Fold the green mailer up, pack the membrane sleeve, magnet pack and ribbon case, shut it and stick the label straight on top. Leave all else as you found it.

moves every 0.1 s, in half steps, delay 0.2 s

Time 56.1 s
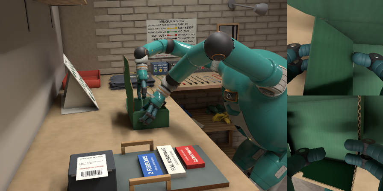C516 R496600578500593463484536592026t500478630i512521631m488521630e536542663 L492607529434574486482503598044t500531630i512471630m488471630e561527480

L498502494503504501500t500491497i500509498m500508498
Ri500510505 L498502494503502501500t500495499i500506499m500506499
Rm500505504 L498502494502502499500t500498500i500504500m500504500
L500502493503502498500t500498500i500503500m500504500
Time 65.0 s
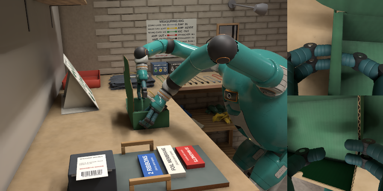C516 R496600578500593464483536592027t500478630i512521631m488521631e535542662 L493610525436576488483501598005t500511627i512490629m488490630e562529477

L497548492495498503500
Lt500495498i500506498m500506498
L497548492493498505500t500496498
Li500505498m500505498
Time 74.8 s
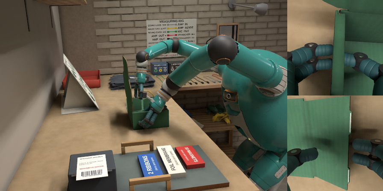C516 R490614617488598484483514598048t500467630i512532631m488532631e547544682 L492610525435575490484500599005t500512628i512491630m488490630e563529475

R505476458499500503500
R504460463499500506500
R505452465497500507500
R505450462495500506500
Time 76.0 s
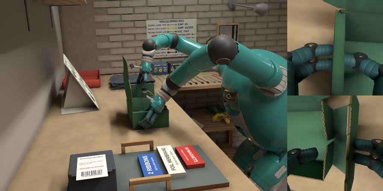C516 R495589588479594472478524595048t500467630i512531630m488533631e543535672 L492610525435575490484500599005t500512628i512491630m488490630e563529475

R507494439i500500501
R507502439i500501501
R506516442503502501500m500498500
R505528448507502503500e480492446
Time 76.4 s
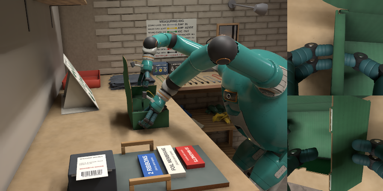C516 R497588575480593470478525594048t500467630i512531631m488532630e539534663 L492610525435575490484500599005t500512628i512491630m488490630e563529475

R502542460512504504500
R500552468514504503500
R500560478516504501500m500499501
R498560489516504501500
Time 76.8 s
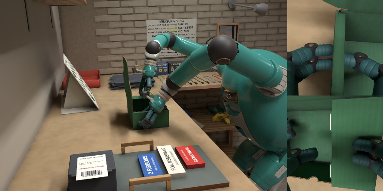C516 R498595567478595478480518596047t500467630i512532631m488531630e535534651 L492610525435575490484500599005t500512628i512491630m488490630e563529475

R498542497510504500500
R497514502501502502500m500501501
R496478508490498500500m500502501
R497446514482496498500
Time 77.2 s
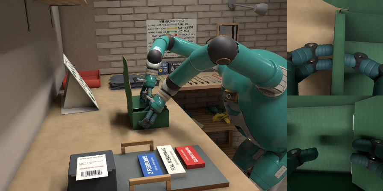C516 R498603565476596486482510598047t500467630i512532631m488529630e532535645 L492610525435575490484500599005t500512628i512491630m488490630e563529475

R496430532476494497500m500503501
R493426546472492495500m500502501e534494584
R492432562472492495500
R490442573472492495500m500502500
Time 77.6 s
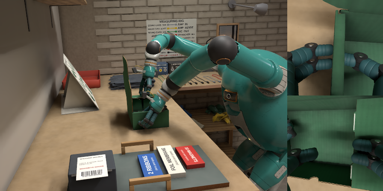C516 R498589571480593469478526594048t500467630i512532631m488532631e537534659 L492611525435575490484500599005t500512628i512491630m488490630e563529475

R489458586471492496500m500501500
R486474592471492496500m500500499
R487490590472492495500m500499499
R487506580477494494500
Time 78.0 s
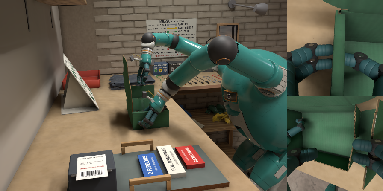C516 R495578592485583447474549583048t500467630i512532631m488532631e548539680 L492610525435575490484500599005t500512628i512491630m488490630e563529475

R488526567478494496500
R490544553479494498500e533524538
R493560539481494496500e523522526
R496568522483496497500
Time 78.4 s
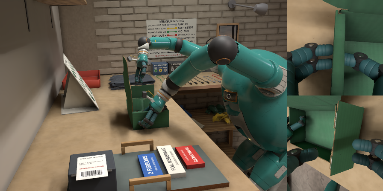C516 R493583604490575434472561574048t500467630i512532631m488532631e556545691 L492610525435575490484500599005t500512628i512491630m488490630e563529475

R498570504489496498500
R500562490492498498500
R503546473493498500500
R506528459494498502500
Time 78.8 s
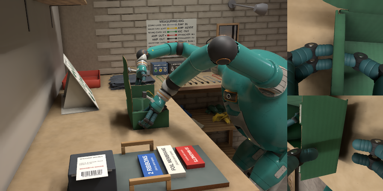C516 R493599605493567426471569566048t500467630i512532631m488532631e557550693 L492610525435575490484500599005t500512628i512491630m488490630e563529475

R507514447495498503500
R508506441496500505500
R510500440497500507500
R509494443501500509500e481486479
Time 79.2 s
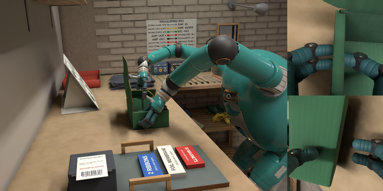C516 R495601595492564424468571563048t500467629i512532631m488532631e554553691 L492610525435575490484500599005t500512628i512491630m488490630e563529475

R507492447508504509500
R501492453516506509500
R493500466525510515500
R484508480534516521500i500499500
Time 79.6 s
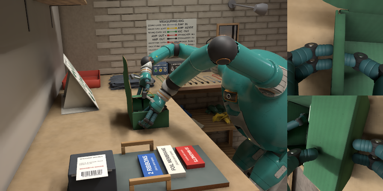C516 R496599583484569430465563570048t500467630i512533631m488532631e549548685 L492611525435575490484500599005t500512628i512491630m488490630e563529475

R478514486540522523500
R474520487545524527500
R472528490547528533500
R470534492545532537500i500499500
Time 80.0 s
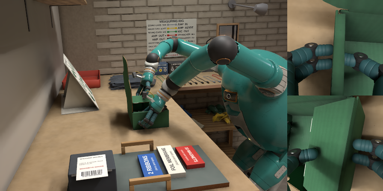C516 R492603580461582458468531590048t500467630i512532631m488532631e543539674 L492610525435575490484500599005t500512628i512491630m488490630e563529475

R468532493541534538500
R471526493537532535500
R482514495522520521500
R492504498507508507500
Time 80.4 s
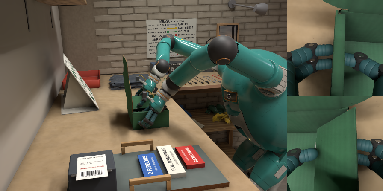C516 R486609579434575493486497599048t500467630i512532631m488532631e534536654 L492611525435575490484500599005t500512628i512491630m488490630e563529475

R496502501
hold
R498502501t500500501i500496500
R498502504499498498500i500495500
R496500505i500499500
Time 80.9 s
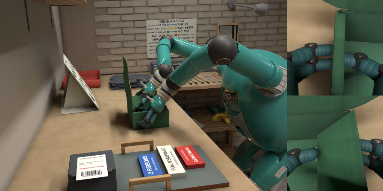C516 R485608579433574495488496599048t500467630i512532631m488532631e533537651 L492610525435575490484500599005t500512628i512491630m488490630e563529475

R497500507497498499500t500505499i500498499m500496499
R497502507497498499500t500510497i500496498m500493498
R497504507497498499500t500510497i500494498m500492498
R497502507497498499500t500505499i500497499m500497500
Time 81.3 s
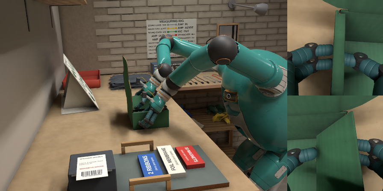C516 R485608580433574492487498599046t500467630i512529630m488530630e534537654 L492610525435575490484500599005t500512628i512491630m488490630e563529475

R498502508497496499500t500504499i500496500m500497500
hold
Rt500504499m500497500
Rt500504499i500497500m500497500
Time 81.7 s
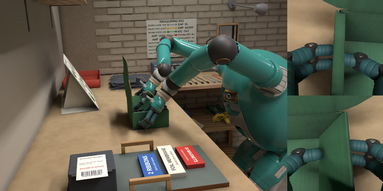C516 R485608581434574490484500599034t500473629i512524629m488525629e535537656 L492610525435575490484500599005t500512628i512491630m488490630e563529475

Rt500505499i500497500m500497500 L498502501500500500500
Rt500506498i500496499m500496499
Rt500506498i500496499m500496499 L499502498
Rt500506498i500495499m500495499
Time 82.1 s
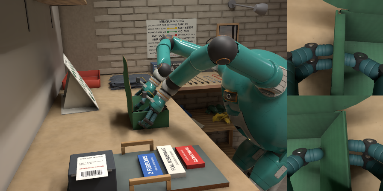C516 R485609581434574490484500599029t500476629i512522629m488522629e535537657 L492610525436576490484499599005t500512628i512491630m488490630e563529475

Rt500506498i500494498m500495499 Lt500494496i500505497
Ri500495499
Ri500495499 Lt500493496i500506497m500506497
R501500497t500505498i500494499m500495499 L502506499t500492495i500507496m500507496
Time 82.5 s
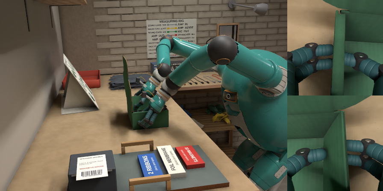C516 R485609581434574490484500599023t500480628i512519629m488519629e535537657 L492610525435576490484500599005t500512628i512491630m488490630e563529475

L503510498498498501500t500491495i500508496m500508496
R500500500497498499500t500506498i500494498m500494499 L503512498
R499500503t500507497i500493497m500494498
R499500506497498499500
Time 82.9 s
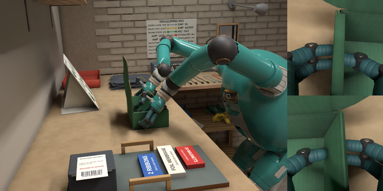C516 R485608581434574489484500599021t500480628i512518630m488518629e535538657 L492610525435575489483500599005t500512628i512491630m488491630e563529475

R499500506497498499500t500507497i500494498
R499500506
Rt500508496i500494498m500495498
Rt500510496m500494498
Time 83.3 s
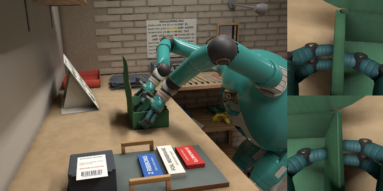C516 R485608582434574486482503598019t500480629i512516629m488516629e536538659 L492610525435575489484500599005t500512628i512491630m488491630e563529475

Rt500511495i500493497
hold
Rt500511494i500492497m500493497
hold
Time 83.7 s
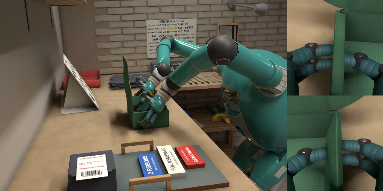C516 R485608582434574486482503598017t500481630i512515629m488515629e536538660 L492610525435575489484500599005t500512628i512491630m488491630e563529475

Rt500511494
hold
hold
R498512501
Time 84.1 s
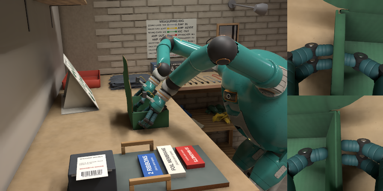C516 R485608582434574486482503598016t500482630i512514630m488515629e536538660 L492610525435575489484500599005t500512628i512491630m488491630e563529475

R498522501
R499528503502500499500
R499532503503500498500
R501532502503502498500
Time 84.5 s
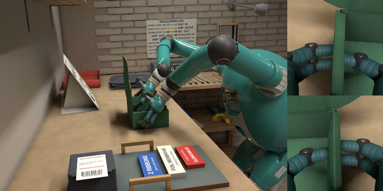C516 R484610582434574486483503598012t500485628i512513629m488514628e535539660 L492610525435575489483500599005t500512628i512491630m488491630e563529475

R501538502504502499500i500494498m500494499
R500542500t500506498i500494498
R500546500i500493498m500494499
R500544500502500503500
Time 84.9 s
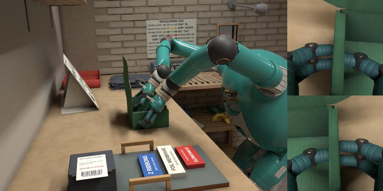C516 R484612583435575489484501599005t500490626i512512628m488512628e535540658 L492610525435575489483500599005t500512628i512491630m488491630e562529475

hold
Ri500493498
hold
R498538501t500503499i500495499m500495499 Lt500493496i500506497m500506497
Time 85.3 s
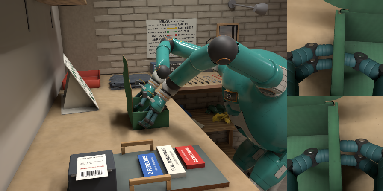C516 R485612583436576489484501599005t500490626i512512629m488512629e534540658 L492610525435575489483500599005t500512628i512491630m488491630e562529475

R498530501501500504500t500501500i500498500m500498500 L499508498t500498499i500502499m500502499
R499520498t500499500i500501500m500501500 L499506498t500501500i500499500m500499500
R499508498499500506500t500498500i500502500m500502500 L499504498t500502500i500498500m500498500
R499498498499498503500t500496500i500503500m500503500e502494499 L499498498t500503500i500497500m500497500
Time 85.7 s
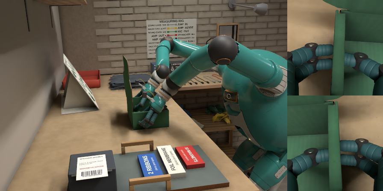C516 R485612583437577490484500599007t500489626i512513629m488513629e534540658 L492610525436576489483500599007t500514628i512490631m488490630e563529475

R499482498t500495501i500504500m500504500e506482498 L500482500t500504500i500496500m500496500
R501462497499500506500t500487503i500510501m500510501 L500464500t500513502i500487500m500487500
R510444500 L509446503500500500500t500511502
R518434505500502500500 L519434504502500499500t500507501i500490500
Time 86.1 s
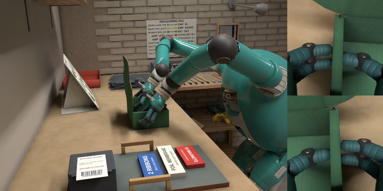C516 R485608582436576489484501599017t500483627i512518629m488518630e536537658 L492607524435576489483500599017t500519629i512485631m488485630e564527475

R528430510496506491500 L530430501507496493500e532482473
R535428512489512484500 L538428498515490487500e537488465
R540434519479520473500 L544434494527480479500e536500458
R543442526472528463500 L548440489537472472500
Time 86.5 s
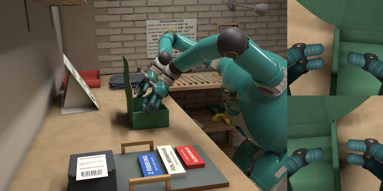C516 R492591585442581488491508599032t500475629i512524630m488524630e541530663 L500589525441581492478493597033t500526630i512476631m488476630e571522469

R543444531469532458500 L549444486542468469500
R543444531469532458500 L549444486543468470500e539510458
R545446530469532458500 L550444485543468470500e536518458
R547446529468532457500 L551446482543468468500
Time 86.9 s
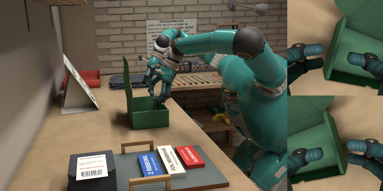C516 R502578592465591479521529593033t500475629i512524630m488524630e548527673 L512577522460591509452471583033t500526630i512476631m488476630e580524460

R545446530468532457500 L552446484543468468500
R543448531469530458500 L550446485542468469500
R540454526472526463500 L544452486537472472500
R531464520480522470500 L536464489528478478500
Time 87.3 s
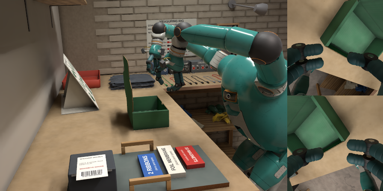C516 R512566598487592462552539576033t500475629i512524630m488524630e556529682 L524565519476592532427462556033t500526630i512476631m488476630e590527452

R518480512489512484500 L520482494515488487500
R505494504495504493500
L498500501
L498500501500500500500
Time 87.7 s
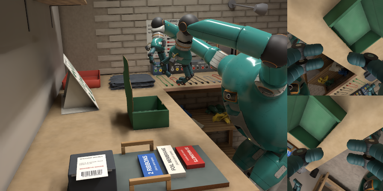C516 R516562600494590456562538569033t500475629i512524630m488524630e559530686 L527561518481590539420462546033t500526630i512476631m488476630e594528449

Lm500499500
Lt500505506i500494506m500494506
Lt500519515i500479515m500479515
Lt500538517i500462517m500462517
Lt500538511i500458510m500458510
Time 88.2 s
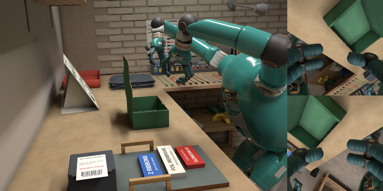C516 R515562600494590456562538569033t500475629i512524630m488524630e559530686 L527561518481590539420462546046t500532636i512469637m488469637e594528449

Lt500530502i500471502
Lt500516498i500486498m500486499
hold
hold
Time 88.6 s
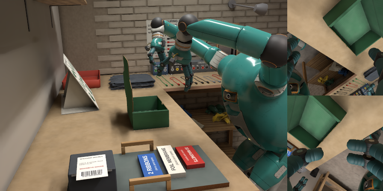C516 R515562600494590456562538569033t500475629i512524630m488524630e559530686 L527561518481590539420462546126t500573646i512427647m488427647e594528449

Ri500501501m500500501
Rt500494506i500506506m500506506
Rt500480515i500521515m500521515
Rt500462517i500538516m500538516
Rt500462511i500542510m500542510
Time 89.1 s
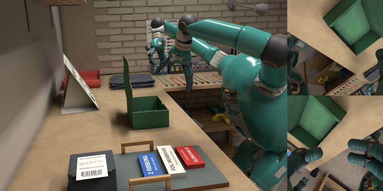C516 R515562600494590456562538569057t500463640i512537641m488537641e559530686 L527561518481590539420462546126t500575646i512426647m488426647e594528449

Rt500470502
Rt500484498i500514499m500514499
Rm500504499
hold
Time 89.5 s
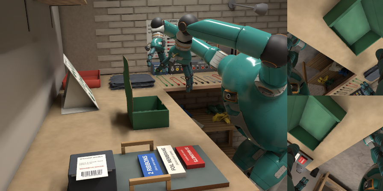C516 R515562600494590456562538569126t500427646i512573647m488573647e559530686 L527561518481590539420462546126t500575646i512426647m488426647e594528449

L500502493500498500500t500496500i500504500m500504500
L498508465497492495500t500488500i500512500m500512500
L494514431492484491500i500512500
L489518403489478491500t500490499i500511499m500510499
L488522387486474487500t500493499i500511499m500509499
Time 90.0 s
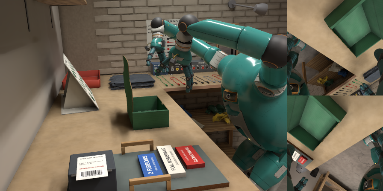C516 R515562600494590456562538569126t500425645i512574647m488574647e559530686 L527562513481591537417465543116t500567646i512434647m488434648e596529448

L487526380485472486500t500494500i500512500m500510500
L489524381486472487500t500494500i500513500m500511500
L489524381486474487500t500494500i500513500m500512500
L487524380485474486500t500492500i500511500m500511500e503504498
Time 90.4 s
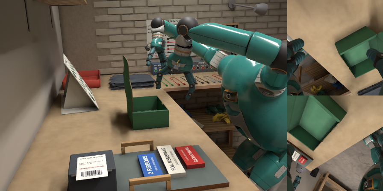C516 R515562600494590456562538569126t500425645i512574647m488574647e559530686 L525568487484596524407477528094t500558646i512448646m488446647e600533444

L487526380484472487500t500492500i500505500m500510500
L486524381484472487500t500491500i500504500m500505500
L486524381484472487500t500491500m500504500
L486524385485474489500t500502500i500501500m500501500
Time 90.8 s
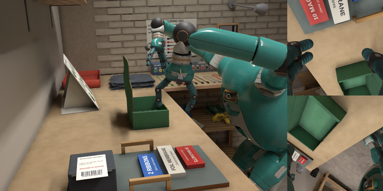C516 R515562600494590456562538569126t500425645i512574647m488574647e559530686 L523573460491599512401489510074t500550646i512459646m488459647e599535444

L488520399488478489500t500495500i500508500m500508499
L490516422489482491500t500497500i500501500m500501500e470498513
L493508459492490496500e482494510
L496500488t500497500i500497500
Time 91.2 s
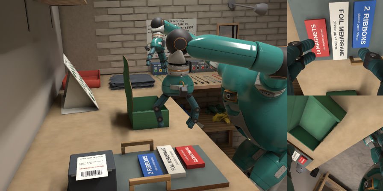C516 R515562600494590456562538569126t500425645i512574647m488574647e559530686 L521578434500600501400500490063t500543646i512464646m488464646e593536446

hold
hold
hold
hold
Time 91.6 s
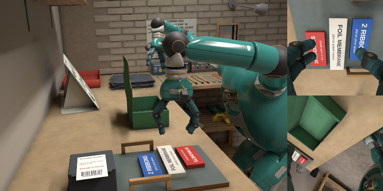C516 R515562600494590456562538569126t500425645i512574647m488574647e559530686 L521578433500600500401500489062t500541646i512461646m488462647e592535446

L501498502
hold
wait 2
L495526521500498500500t500495500i500505500m500505500
L488554540500496500500
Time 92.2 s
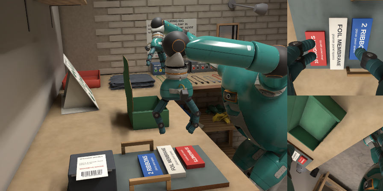C516 R515562600494590456562538569126t500425645i512574647m488574647e559530686 L521578433500600500401500489062t500541646i512461646m488462647e593535446

L486568546502494499500t500495500i500505500m500505500
L488572542503494501500t500499500i500501500m500501500
L492572527t500493499i500505500m500506499
L496566512t500497500i500502500m500502500
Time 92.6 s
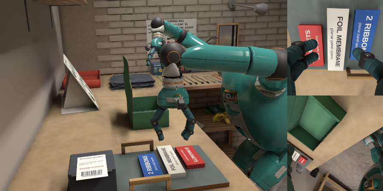C516 R515562600494590456562538569126t500425645i512574647m488574647e559530686 L518592442500600500401500485053t500536646i512466646m488466647e592539445

L498552504t500493499i500505499m500505499
L499536503t500501500i500501500m500499500
L500524500t500501500m500499500
L502516499
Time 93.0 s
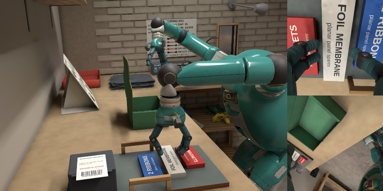C516 R515562600494590456562538569126t500425645i512574647m488574647e559530686 L517603444500600500401500485044t500531645i512469646m488470646e592542444

L502510499i500499500
hold
hold
L500504500t500505500i500495500m500494500
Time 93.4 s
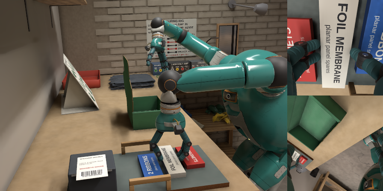C516 R515562600494590456562538569126t500425645i512574647m488574647e559530686 L517606444500600500401500485047t500533645i512469646m488469646e592543444

L500506500t500510500i500489500m500489500
L503508501t500510500i500488500m500488500
L504510499t500505500i500488500m500488500
L504512499i500490501m500489501
L504514499i500491501m500490501
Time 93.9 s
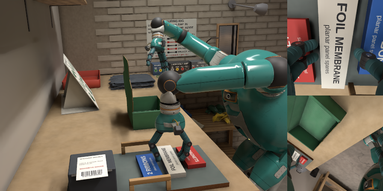C516 R515562600494590456562538569126t500425645i512574647m488574647e559530686 L517606444500600500401500485062t500542645i512462646m488463646e592543444

hold
Lt500499500m500491501
Lm500491501
Li500493501
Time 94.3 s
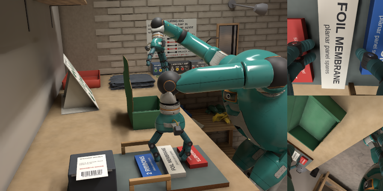C516 R515562600494590456562538569126t500425645i512574647m488574647e559530686 L517606444500600501401500485064t500541645i512460646m488461646e591543444

L504512499
L507508500m500491501
L510504500i500494501
L512502499
L512500499i500498501m500494501
